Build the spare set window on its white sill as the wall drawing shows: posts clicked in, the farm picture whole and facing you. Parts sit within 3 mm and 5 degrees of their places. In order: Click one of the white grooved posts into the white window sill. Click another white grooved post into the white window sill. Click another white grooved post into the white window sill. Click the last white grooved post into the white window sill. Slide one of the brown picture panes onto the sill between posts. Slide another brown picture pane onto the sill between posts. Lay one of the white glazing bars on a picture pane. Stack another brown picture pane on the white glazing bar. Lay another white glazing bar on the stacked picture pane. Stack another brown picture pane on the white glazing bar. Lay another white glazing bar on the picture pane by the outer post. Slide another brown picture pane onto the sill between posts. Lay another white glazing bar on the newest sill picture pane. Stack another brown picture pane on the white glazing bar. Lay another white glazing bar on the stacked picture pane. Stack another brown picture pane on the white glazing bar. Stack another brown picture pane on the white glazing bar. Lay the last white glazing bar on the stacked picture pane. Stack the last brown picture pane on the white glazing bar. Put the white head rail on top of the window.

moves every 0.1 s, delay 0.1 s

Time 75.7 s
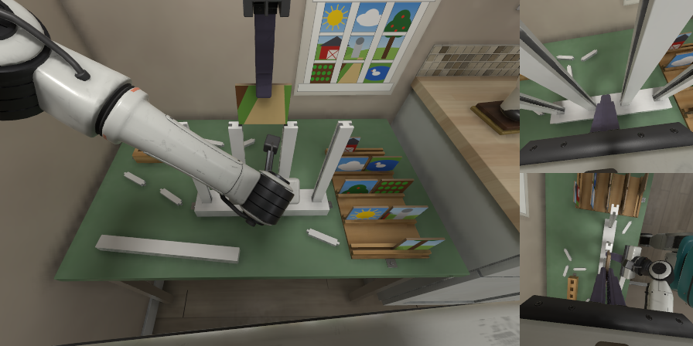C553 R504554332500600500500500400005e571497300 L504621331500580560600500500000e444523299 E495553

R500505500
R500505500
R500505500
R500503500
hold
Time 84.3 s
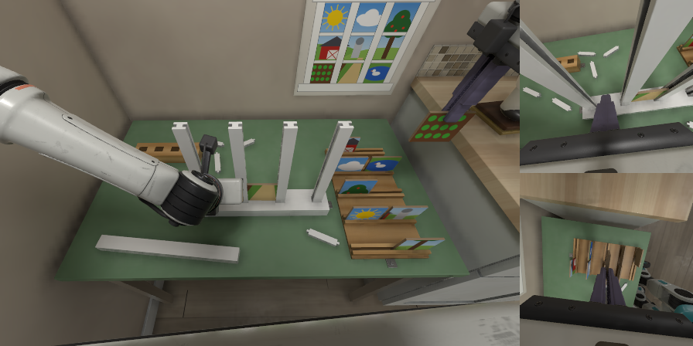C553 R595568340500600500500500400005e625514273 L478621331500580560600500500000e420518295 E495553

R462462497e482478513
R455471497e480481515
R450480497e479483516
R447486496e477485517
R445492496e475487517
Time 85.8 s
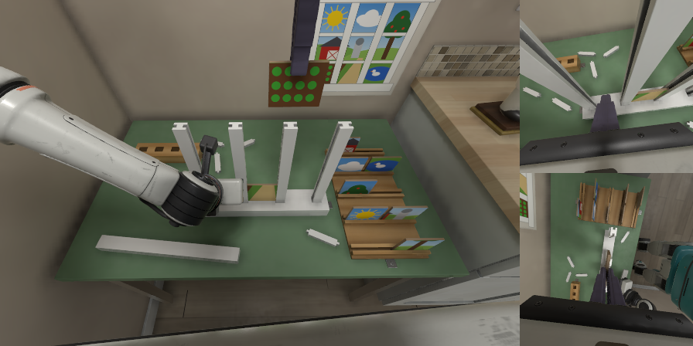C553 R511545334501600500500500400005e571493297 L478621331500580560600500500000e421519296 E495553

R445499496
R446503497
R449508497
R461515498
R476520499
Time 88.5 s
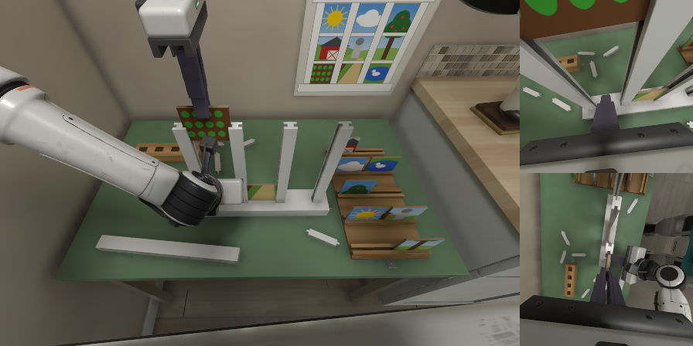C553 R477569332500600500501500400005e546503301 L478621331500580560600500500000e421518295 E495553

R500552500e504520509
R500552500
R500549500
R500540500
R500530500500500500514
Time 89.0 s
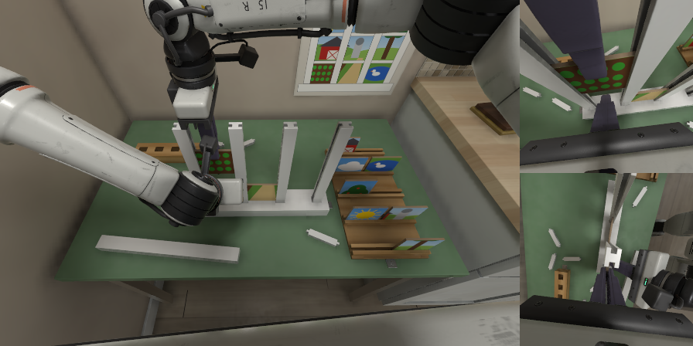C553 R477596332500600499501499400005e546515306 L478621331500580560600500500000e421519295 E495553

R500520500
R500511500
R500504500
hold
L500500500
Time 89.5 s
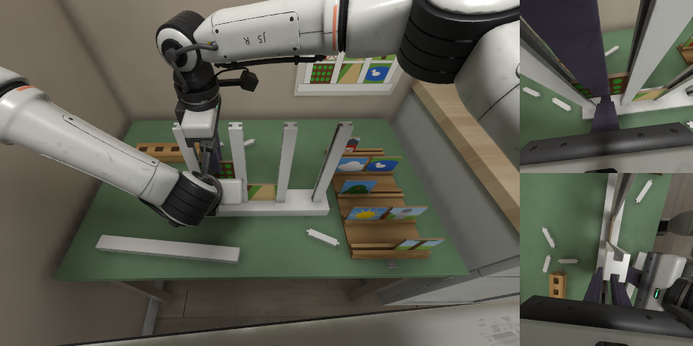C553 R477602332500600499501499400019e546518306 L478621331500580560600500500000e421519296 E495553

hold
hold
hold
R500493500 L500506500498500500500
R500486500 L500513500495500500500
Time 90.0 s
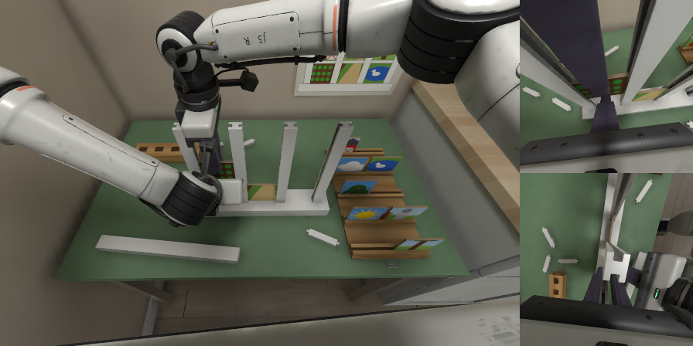C553 R477601332500600499501499400019e546518306 L478622331500581559600500500000e421519296 E495553

R501483500501498500500 L500520500492500500500e495514501
R501481499501496499519 L500525500490500500500e492522501
R502473496502492497500 L500527500489500500500e490526500
R502465495504488496500 L500525499490500499500e494523500
R503461493505485495500 L499520499493500499500e498518500
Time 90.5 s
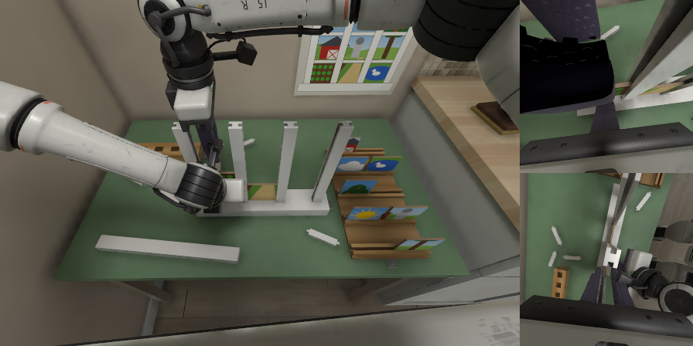C553 R478587331503600504513503401038e546510304 L478635331500590544600500501000e418530296 E495553

R505460491505483494500 L500515498497500500500
R507465490505483494500 L500509494
R509469490505483494500 L500502491500500500500
R514476489505483493500 L500498486
R519483488506483493500 L499497483
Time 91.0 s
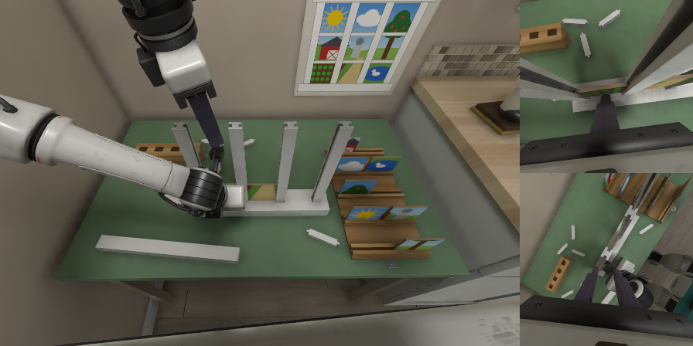C553 R483569326511598516545510411038e549498299 L478639327500591541600500500000e417533296 E495553

R524490488506483494500 L495496485500498499500
R529496488505484493500e523486494 L488494489499495499540
R530504490505484493500e523489495 L476492490497491498500
R529510492505483493500 L465491490496486496500
R525515494505483493500 L459494492496484495500e457501477
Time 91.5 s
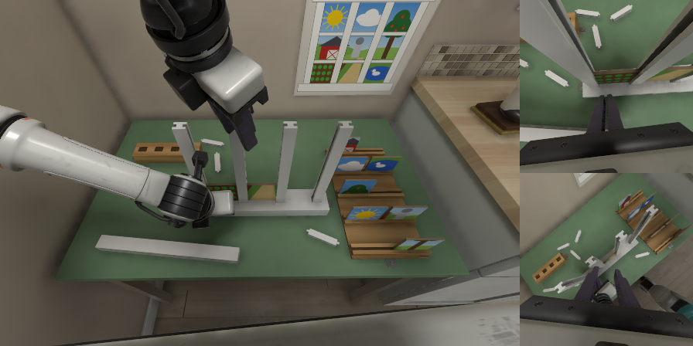C553 R498568320515594532572512432038e561491297 L468635320498593538599496514028e407530292 E495553

R519521496506484494500 L456498496496483495500e457506473
R514526499506484494500 L456501501495483495500e463504473
R511528500506483494500 L458502507495483496500e472500477
R508531502506483494500 L461504515494483497500e482499484
R504533503506483494500 L463504522494483497500e491498491
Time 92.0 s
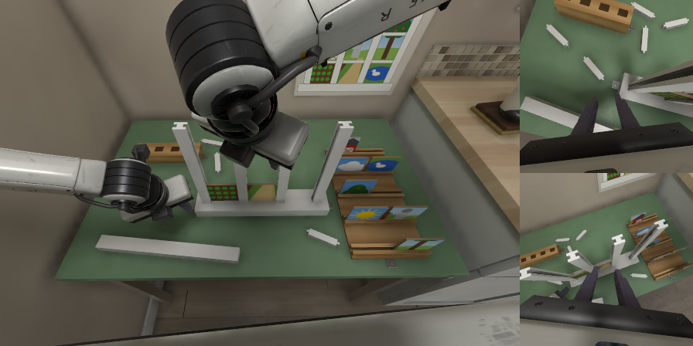C553 R505582319512587548591509460038e565493298 L444635323495596528589491546040e388532279 E495553

R501534505506483495500 L464504529493483497500
R500535505506483495500 L463504532493483497500
R498534505506484495500 L462503533493484497500
R496532506506485496500 L460502532493485497500
R496527506505487497500 L460502531494486496500
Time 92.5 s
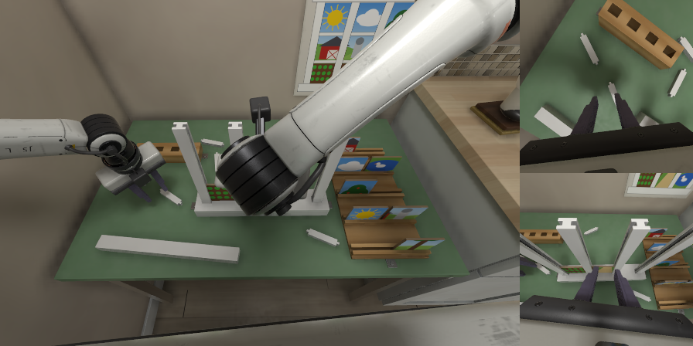C553 R505601322504580560600503491038e559502303 L424637340495599513570494572040e388533279 E495553

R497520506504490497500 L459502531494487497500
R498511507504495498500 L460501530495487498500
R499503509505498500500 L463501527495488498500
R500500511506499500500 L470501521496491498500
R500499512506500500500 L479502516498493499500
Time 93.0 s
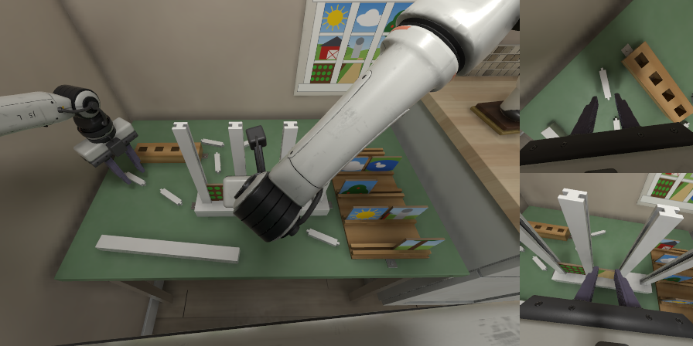C553 R504607327500574567600500501038e555506304 L404638354500600501552499586040e396541285 E495553

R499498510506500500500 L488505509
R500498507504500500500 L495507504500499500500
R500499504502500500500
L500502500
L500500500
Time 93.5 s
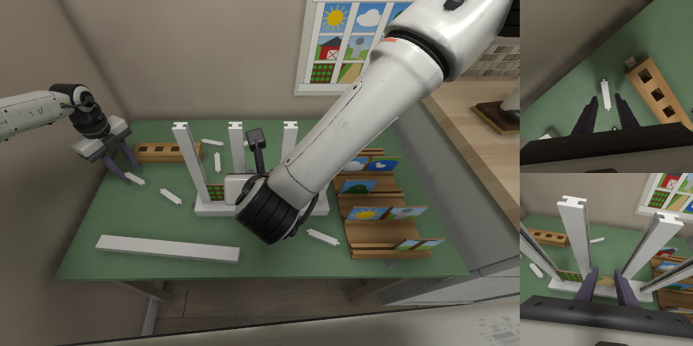C553 R504606330500570572600500501038e553507304 L401640357501600500549500587040e400545287 E495553

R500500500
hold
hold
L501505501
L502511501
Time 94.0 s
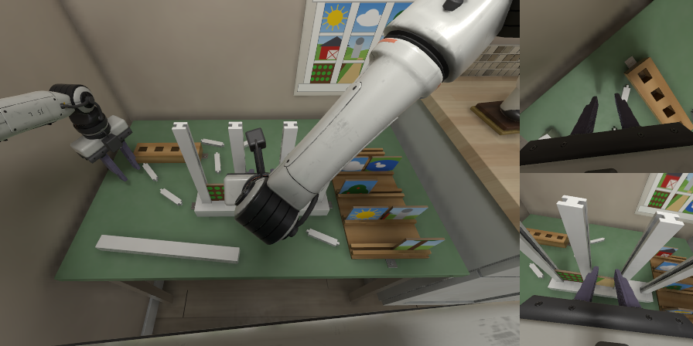C553 R504606330500570572600500501038e553507304 L401641357500600500549500587040e400545287 E495553

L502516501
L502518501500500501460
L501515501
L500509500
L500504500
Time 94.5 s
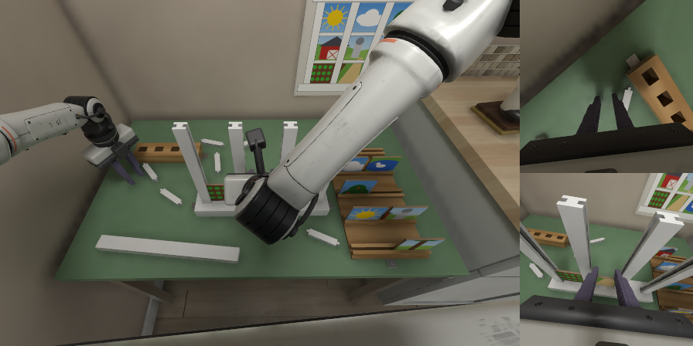C553 R504606330500570572600500501038e553507304 L402649357500600500549500587006e405551288 E495553

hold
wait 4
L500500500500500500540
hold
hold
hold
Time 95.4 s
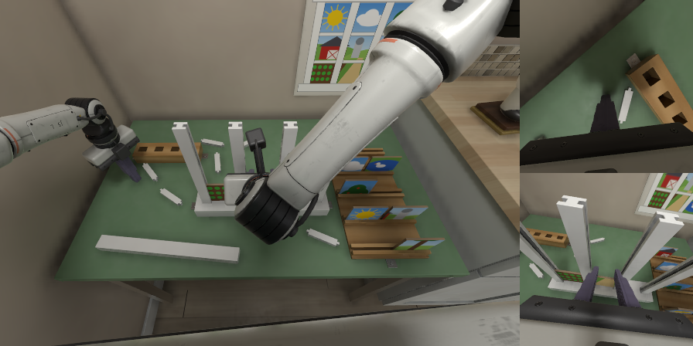C553 R504606330500570572600500501038e553507304 L402649357500600500549500587017e405551288 E495553

hold
hold
L500497500
L500491500
L499486500
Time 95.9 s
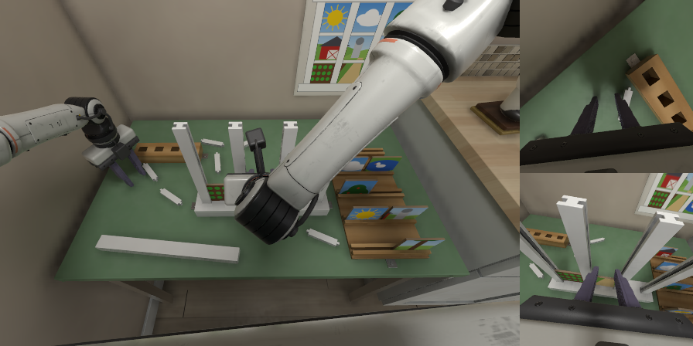C553 R504606330500570572600500501038e553507304 L402647357500600500549500587040e404550288 E495553

L500484500500502500500
L505482503500506499500
L511479508500511500500
L516480512500515500500
L521486514500516500500
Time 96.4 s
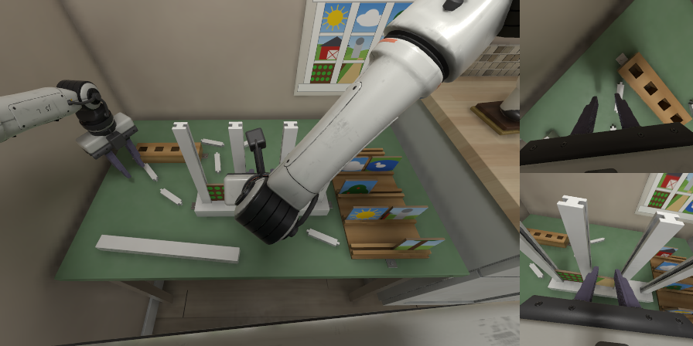C553 R504606330500570572600500501038e553507304 L406637360500600501562500579040e404544289 E495553

L518496512500514500500
L510506507500511500500
L504511503500507500500
L501511501
L501508500
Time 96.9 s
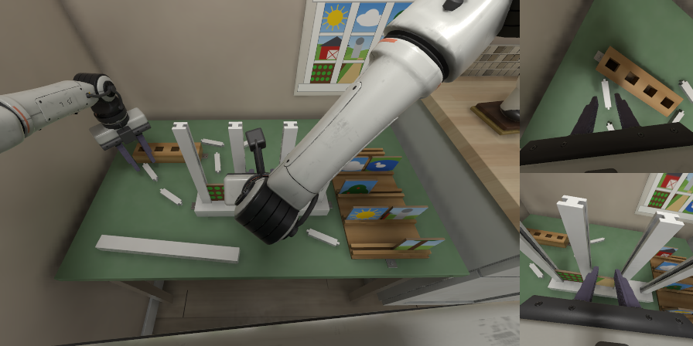C553 R504606330500570572600500501038e553507304 L411639364500600500574500567040e411547292 E495553

hold
hold
L499500501
hold
hold
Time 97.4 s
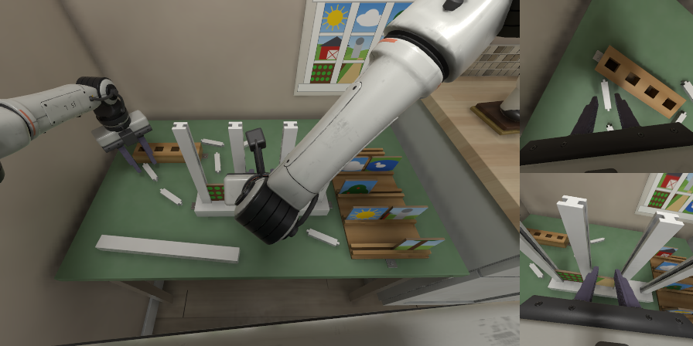C553 R504606330500570572600500501038e553507304 L411640364500600501574500567040e411548292 E495553

L500505500
L500511500
L501517500
L500519500500500500460
L500515500
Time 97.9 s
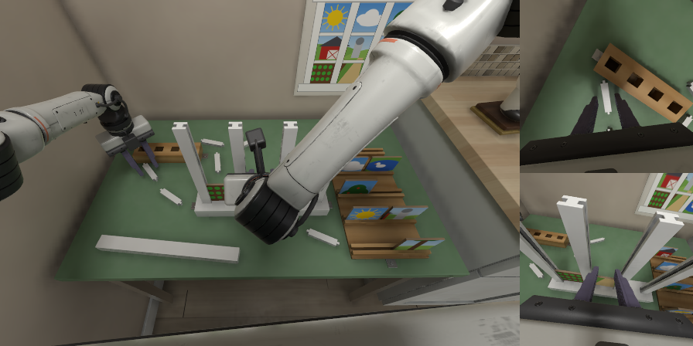C553 R504606330500570572600500501038e553507304 L411647364500600500574500567040e416553293 E495553

L500509500
L500504500
hold
hold
hold
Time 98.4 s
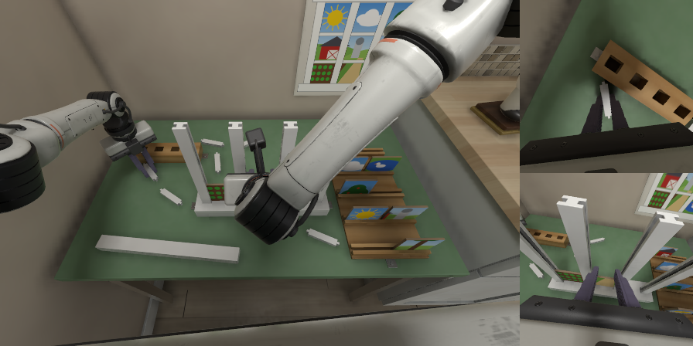C553 R504606330500570572600500501038e553507304 L411649364500600501574500567017e419555293 E495553

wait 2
L500493500
L500485500
L499472500500498500500
L500461500499495500500
L500451500499493500500
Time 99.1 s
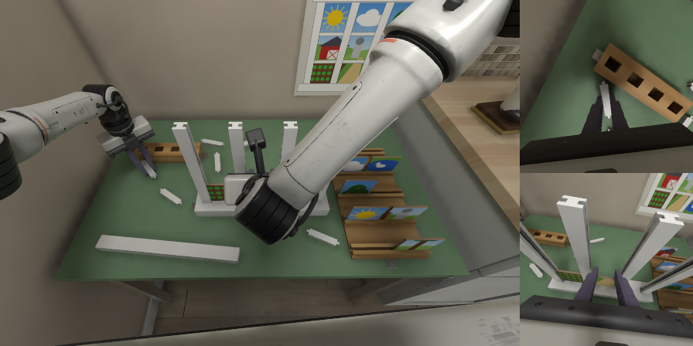C553 R504606330500570572600500501038e553507304 L411640364500600501573500569017e410547292 E495553

L500447499499492499500e484465496
L500445499500493499500
L501445499500493500500
L501445499499492500500
L502446499499492499500
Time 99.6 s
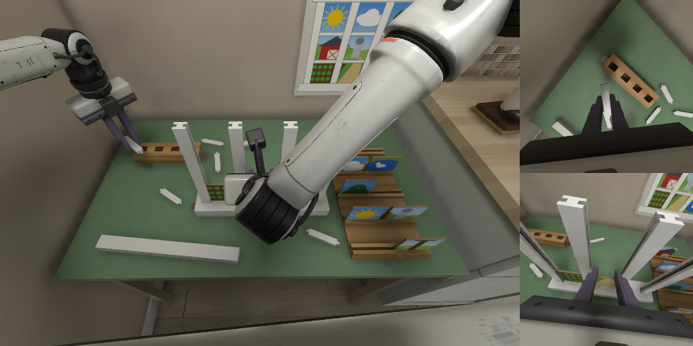C553 R504606330500570572600500501038e553507304 L411611364500600501562500578017e403528290 E495553

L507447498499492500500
L512448496499491500500
L521451493500491500500
L529456490500491500500
L536463488499490500500e507475496
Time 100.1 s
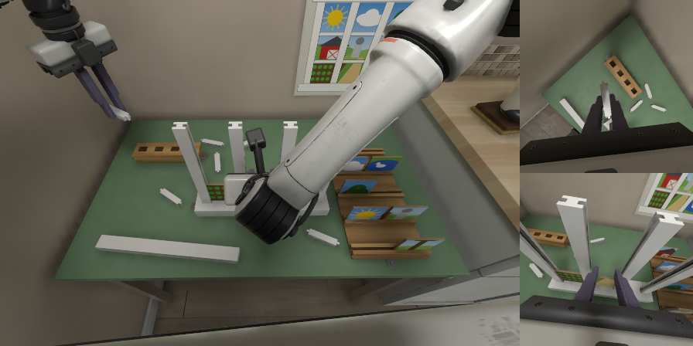C553 R504606330500570572600500501038e553507304 L418582361500600501548500587017e403515287 E495553

L543471486499491500500
L547479484500491500500
L550485483500492499500
L551490483499492499500
L551493483499492499500
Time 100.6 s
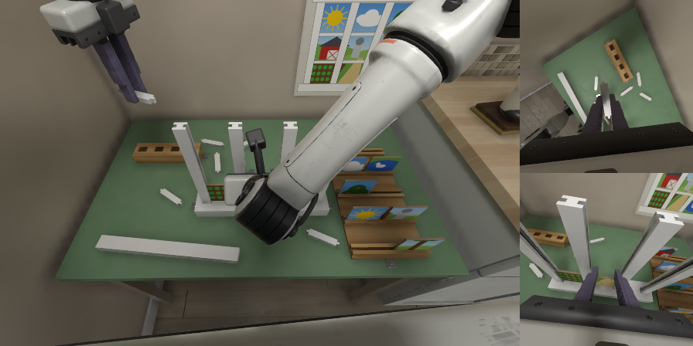C553 R504606330500570572600500501038e553507304 L443569353500600501533500594017e409506287 E495553

L552493483500493499500
L552492483500493499500e522487504
L552493483500492500500
L552494483500492500500
L552494483500493499500
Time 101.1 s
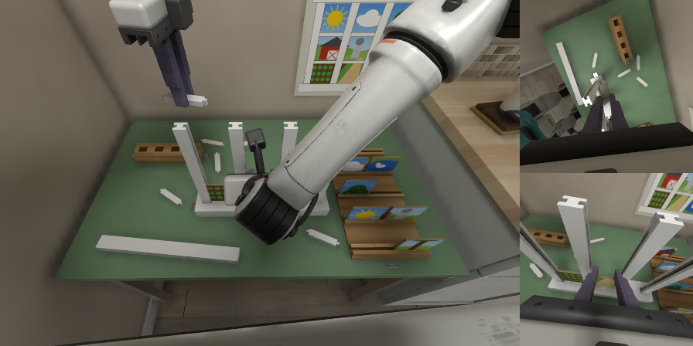C553 R504606330500570572600500501038e553507304 L472566343499600500518500598017e422500289 E495553

L551495483500493499500
L551497483500492499500
L548500484500492500500
L538506488500493500500e528497501
L527511491500494499500
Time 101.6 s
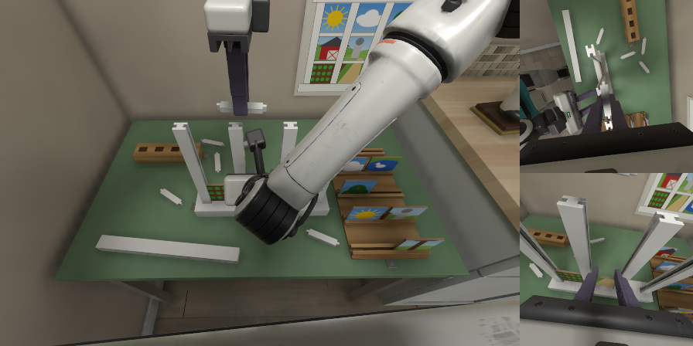C553 R504606330500570572600500501038e553507304 L499564334499600500504500600017e439497291 E495553

L513512496
L503511499
L500506500
L500502500
hold
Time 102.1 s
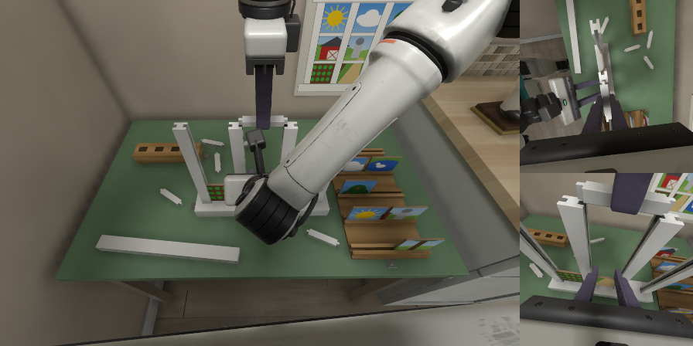C553 R504606330500570572600500501038e553507304 L504569332500600500500500600017e441498291 E495553

hold
hold
L500499501
L500499501500500501500
L500502500
L500505500
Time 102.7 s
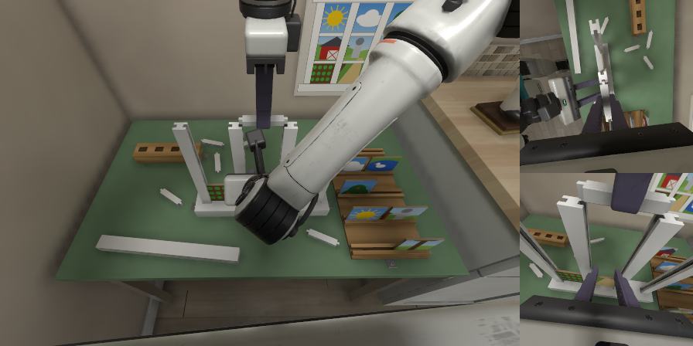C553 R504606330500570572600500501038e553507304 L504569333499600500500500600017e441499292 E495553

L499506500
L499505500
L500503500
hold
hold
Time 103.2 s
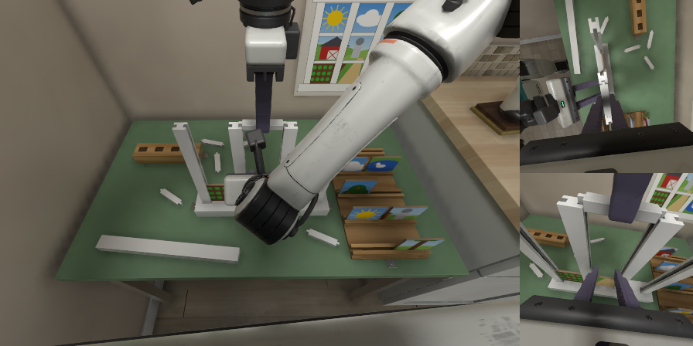C553 R504606330500570572600500501038e553507304 L504571333499600500500500600017e441499292 E495553

hold
L500507500
L500515500
L500527500
L500538500
L500545500
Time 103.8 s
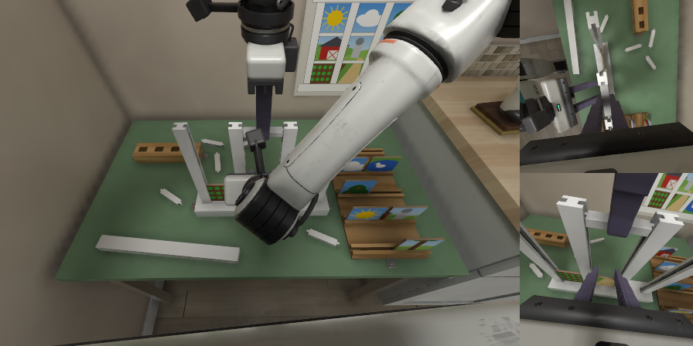C553 R504606330500570572600500501038e553507304 L504580333499600500500500600017e441504294 E495553

L500544501
L500536500
L500527500500500499514e502509503
L500517500e503505502
L500510500e501504501
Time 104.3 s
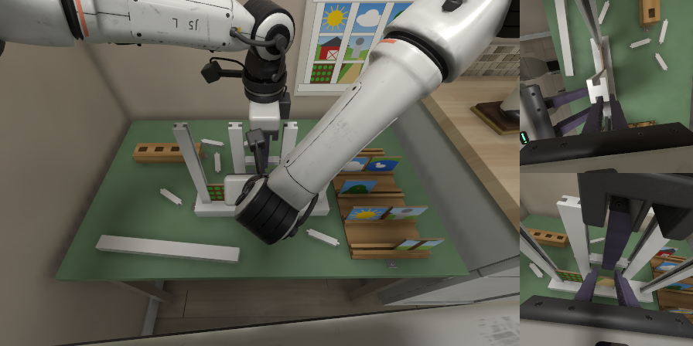C553 R504606330500570572600500501038e553507304 L504600333500600500500500600019e441512297 E495553

Le500502501
hold
hold
hold
L500500500
hold
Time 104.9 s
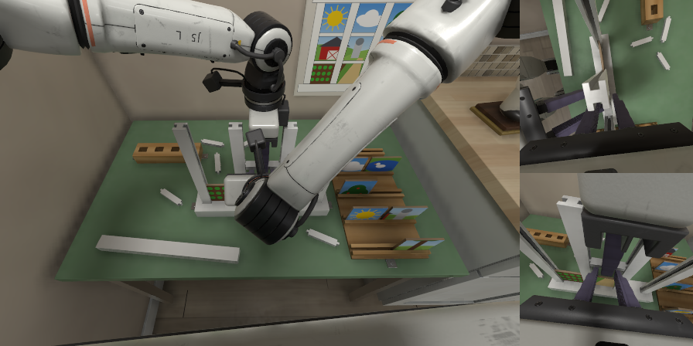C553 R504606330500570572600500501038e553507304 L504602333500600500500500600031e441512297 E495553

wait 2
R500507500 L500493500
R500516500498500500500 L500486501
R500525500496500500500 L500482504
R501529501496500500500 L500479509500500500509
R500527500497500500500 L499471518
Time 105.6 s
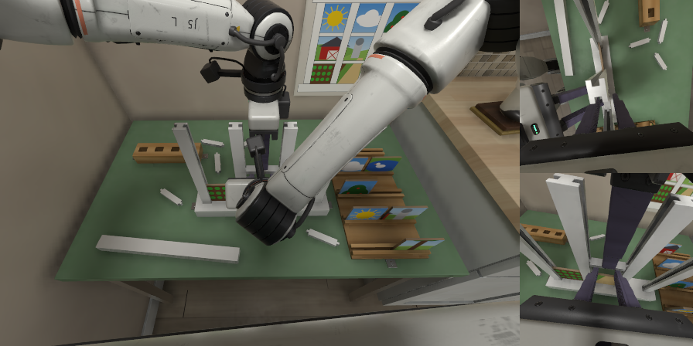C553 R504615330500572569600500500038e552514306 L504596334500600500500500600031e441510296 E495553

R500520499497500500500e496512502 L498464526
R500512496e497506501 L495461529
R500505493e496503500 L490460530
R500501488 L481461528
R501498485 L472464525
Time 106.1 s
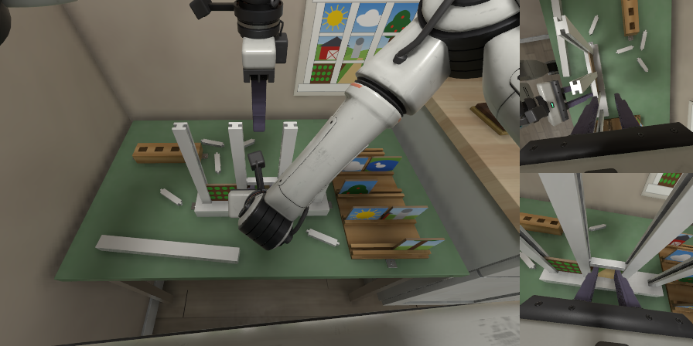C553 R504622328500574567600500500038e550518307 L500575348500600499500501600040e447507295 E495553

R503496485499501501500 L464470521
R509495487499503501492 L458477515
R522492490496506503500 L458484509
R535487492494510505500 L463490505
R545484494492513506500 L474495502
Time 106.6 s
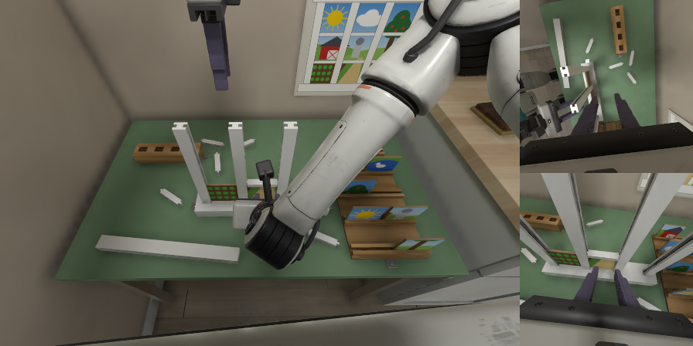C553 R511619321501577564600503494030e559514307 L480562357501600500500500600040e439504294 E495553

R550483493491515506500 L485498500
R551483493491515506500e573492485 L493499500
R550482494491515506500e584505478
R550482497491515506500e583511468
R548482501491515506500e574509459
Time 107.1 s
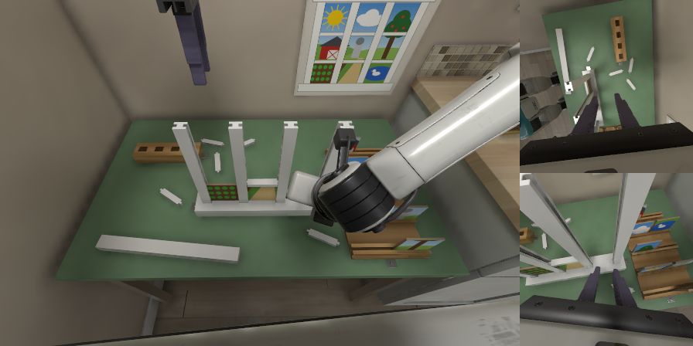C553 R538609317507587549593512466030e600511296 L474561357500600500500500600040e435503293 E495553

R543482507491515507500e564512454
R539482514491516507500e549514458
R533483523491516506500
R525486531491515506500
R513491540491515506500
